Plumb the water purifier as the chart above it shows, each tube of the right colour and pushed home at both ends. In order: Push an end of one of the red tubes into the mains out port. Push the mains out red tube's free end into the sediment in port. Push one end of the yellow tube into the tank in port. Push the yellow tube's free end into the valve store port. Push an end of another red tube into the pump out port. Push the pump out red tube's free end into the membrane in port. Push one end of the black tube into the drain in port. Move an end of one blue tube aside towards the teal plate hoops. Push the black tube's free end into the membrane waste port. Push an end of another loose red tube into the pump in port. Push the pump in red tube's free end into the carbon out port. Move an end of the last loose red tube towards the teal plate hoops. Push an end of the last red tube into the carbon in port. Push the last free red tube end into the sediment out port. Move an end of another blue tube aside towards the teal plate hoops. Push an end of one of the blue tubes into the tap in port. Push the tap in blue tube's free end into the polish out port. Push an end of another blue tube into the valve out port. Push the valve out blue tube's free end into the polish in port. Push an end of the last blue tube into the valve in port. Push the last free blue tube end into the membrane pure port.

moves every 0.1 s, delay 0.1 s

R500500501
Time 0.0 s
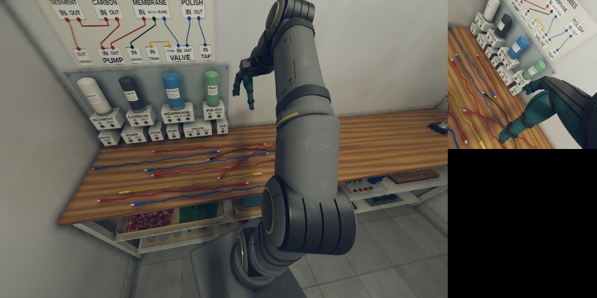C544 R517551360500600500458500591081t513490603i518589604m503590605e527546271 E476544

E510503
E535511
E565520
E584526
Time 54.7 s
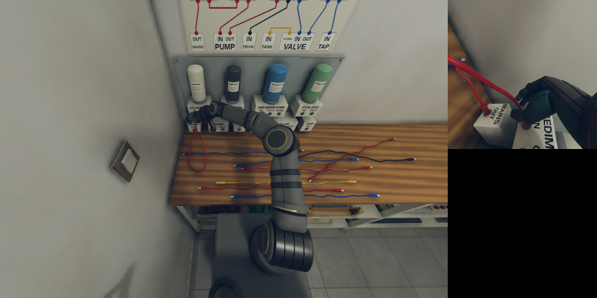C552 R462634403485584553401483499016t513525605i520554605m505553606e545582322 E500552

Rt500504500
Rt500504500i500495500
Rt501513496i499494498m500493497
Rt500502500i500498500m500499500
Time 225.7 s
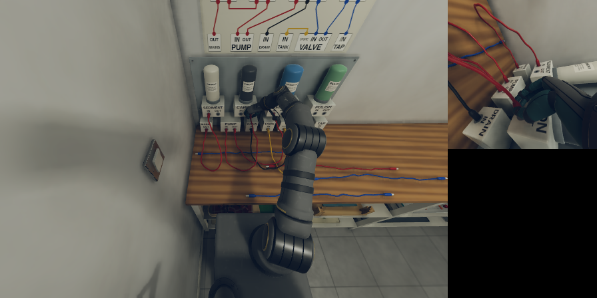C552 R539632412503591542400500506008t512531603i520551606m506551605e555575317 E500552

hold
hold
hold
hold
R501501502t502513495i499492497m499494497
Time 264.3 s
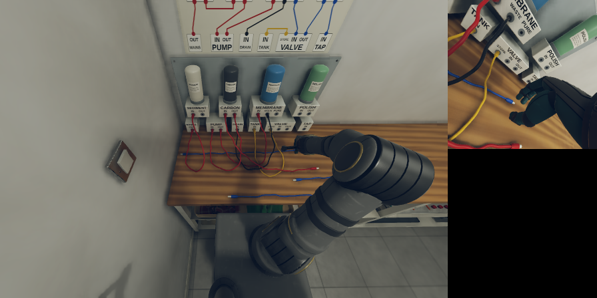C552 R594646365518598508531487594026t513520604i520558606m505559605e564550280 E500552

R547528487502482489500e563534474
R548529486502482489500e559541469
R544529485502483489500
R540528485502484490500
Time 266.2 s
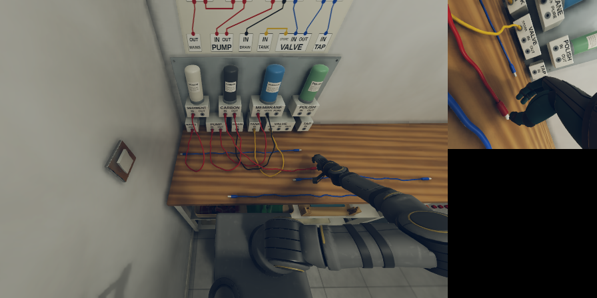C552 R624666356535590524487480597026t513520604i520558606m505559605e600579260 E500552

R493517498500501500500t500501500i500499500m500498500
R494518499t501508499i499496499m500496499
R496515499t500498500i500501500m500501500
R498512500m500501500
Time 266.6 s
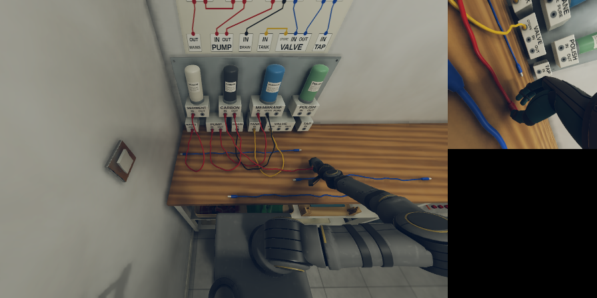C552 R622672355536590523488480597017t513525604i520555605m505555605e602582261 E500552

R499507500
Rt500498501
Rt501497501
R501503501
Rt502496501
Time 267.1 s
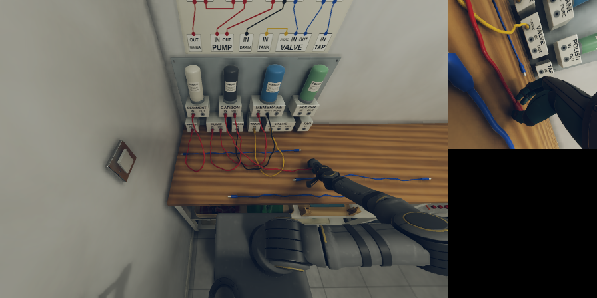C552 R622674355536590523488480597019t511525603i520557605m505557605e603584261 E500552

Rt502499501i500498500m500498500
Rt501501501i500496500m500496500
Rm500496500
Rt501502501i500496500m500496500
R501503501500500500500t502502501i500496500m500495500
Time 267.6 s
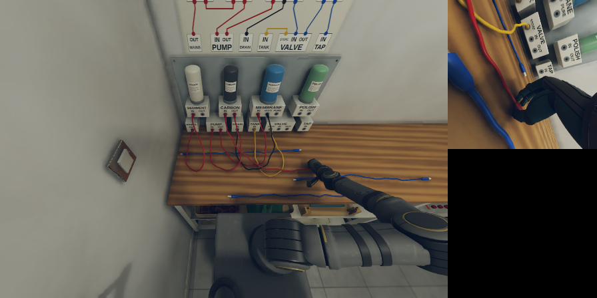C552 R622674355536590523488480597014t511527604i520553605m505553605e603584261 E500552

Rt502498501i500495500m500498500
Rt502503499i500498499
Rt503511496i499495498m500495497
Rt504519493i498492497m499491496
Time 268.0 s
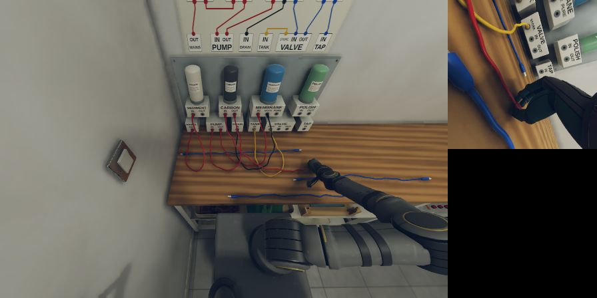C552 R622674355536590523488480597012t511527604i520551605m505552605e603584261 E500552

Rt504519493i498491497m499491496
Ri498490496m499490495
hold
Rm500490496
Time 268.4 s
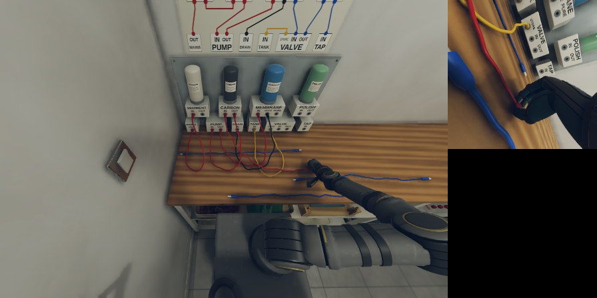C552 R622674355536590523488480597009t511529603i520551605m505551605e603584261 E500552

Rm500491496
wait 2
R497491502
R493479504500498500500
R484464507500493500500t503515494i499492497m500493497
R475456509500487500500t502512496i499493498m500495498
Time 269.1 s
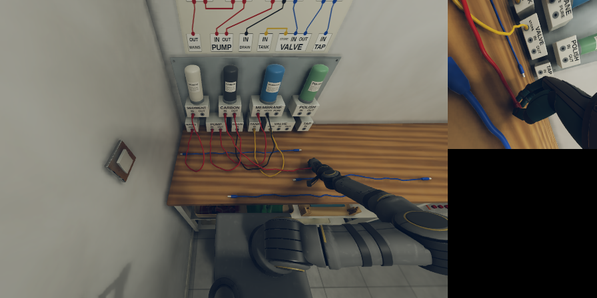C552 R621671355536590523488480597009t511529603i520551605m505550604e601581261 E500552

R468451511500483499500
R465450512500481499500t502514495i499492497
R464449513500481499500t503516494i498491497m499493497
R464449513500481500500t503518493i498490497m499492497
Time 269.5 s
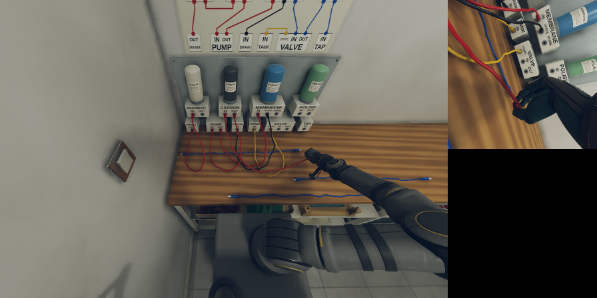C552 R610654359532590530469480593009t511529603i520551605m506550604e595571258 E500552

R464449513500481500500
R464449513500481499500t503519493i498489496m500491497e489487498
R461452514500480499500e490489502
R457457515500481500500
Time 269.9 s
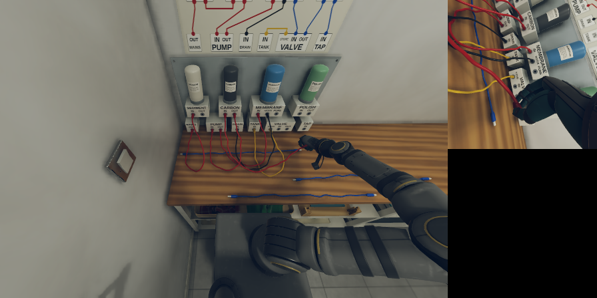C552 R596635364525590536447481583009t511529603i520551605m505550605e590565256 E500552

R451467516500482500500
R445476516500483500500
R441488516500484500500
R439496516501486500500
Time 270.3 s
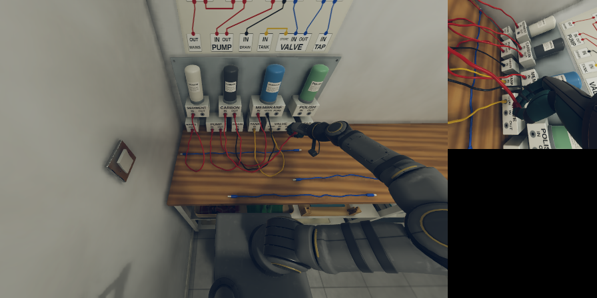C552 R578621369516590541429482568009t511529604i519551605m506550605e587562259 E500552

R439501516501487500500t502513495i499493497m499494497
R438503516501487500500
R439504516500488500500t502513496
R439504515500488500500
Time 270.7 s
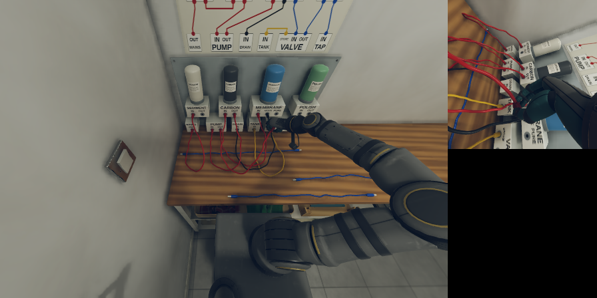C552 R555621375509589544418482554009t511529604i519551605m506550605e586561268 E500552

R438504515500488500500
R438504515501488500500t502514495i499492498
R438503515501488500500
R439503515501488500500t503517494m499493497
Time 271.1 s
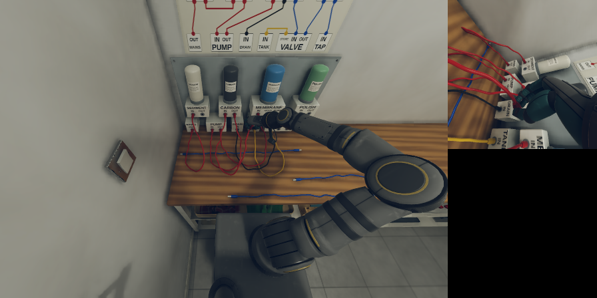C552 R531622381502589545410482541009t511529604i519551605m506550605e582560282 E500552

R439503515500487500500t503519493i499491497m499492497
R439504515500487500500t503519492i499490496m499491496
R438504515501488500500
R438504515501488500500i498490496
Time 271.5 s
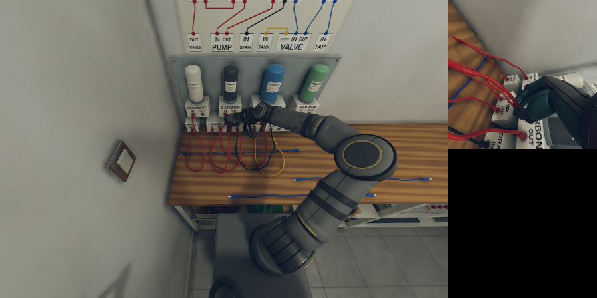C552 R508624386495589545405482525009t510529604i520551605m505550605e574563296 E500552

R438503515501488500500
R441503516500488500500
R447505518500490500500
R457508521501492500500
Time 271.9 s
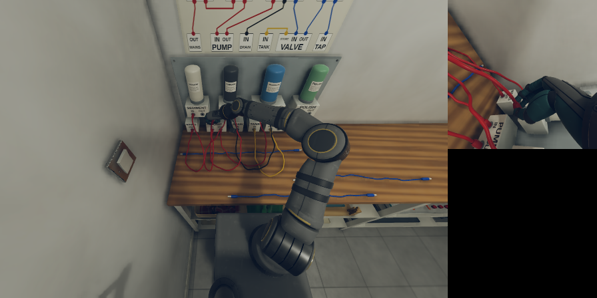C552 R485625392489589544402482510009t510529603i520550605m505550605e562569310 E500552

R472511524501494500500
R486513525
R496513524
R500511520
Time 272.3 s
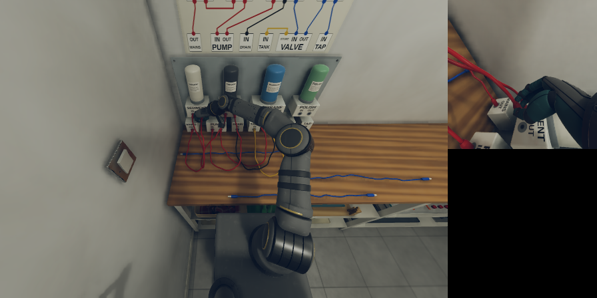C552 R472629400485589543402483501009t510529603i520550605m505550605e551579320 E500552

R501506513
R501502506
Rt504515495i498491497m500492497
Rt504512496i499493497m500494497
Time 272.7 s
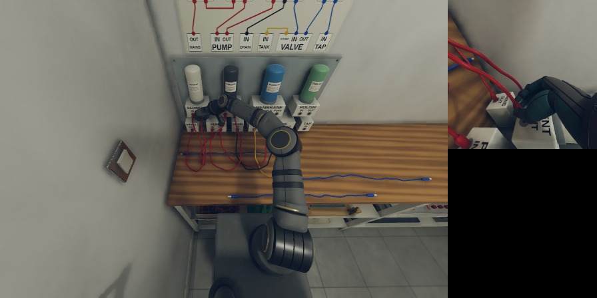C552 R472632406485589543402483501009t510529603i520550605m505550605e548585323 E500552

hold
hold
hold
R501499499
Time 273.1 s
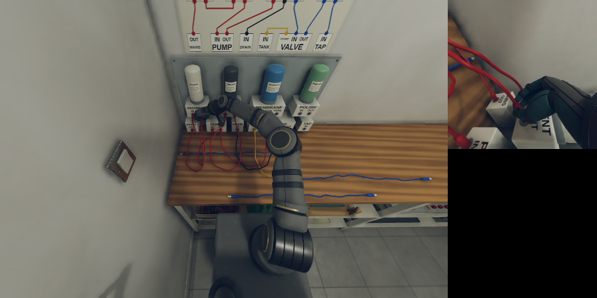C552 R472632406485589544402483501009t511529604i521551605m505550605e548585323 E500552

R502499499
hold
R501499499
hold
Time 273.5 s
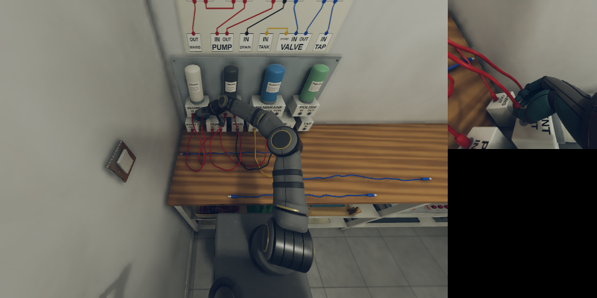C552 R472632406485589544402483501009t511529604i521551605m505550605e548584323 E500552

hold
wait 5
R501499502500498500500
R501498504500496500500
R501498505
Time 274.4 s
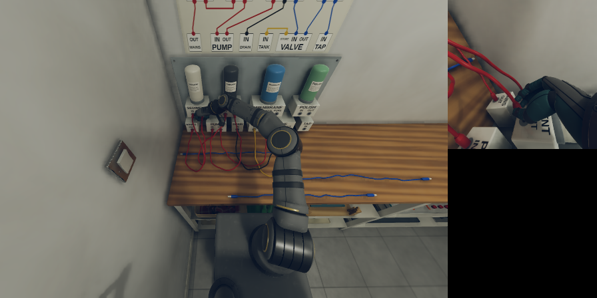C552 R472632406484589543402483500009t511529604i521551605m505550605e548585323 E500552

R501499505
R501500505
R501500505
hold
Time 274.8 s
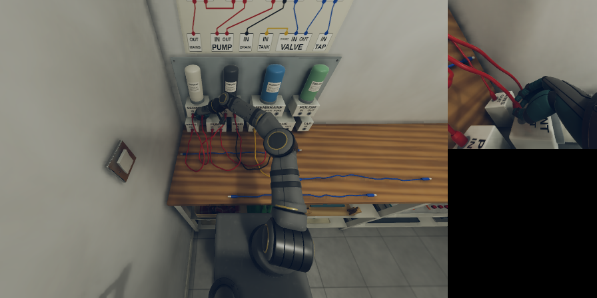C552 R472632408483589543402483498009t511529604i521551605m505550605e546587324 E500552

hold
Rt501514495i498492497
Rt502516494i498491497m500493498
R500499501t502518493i497489496m500492497
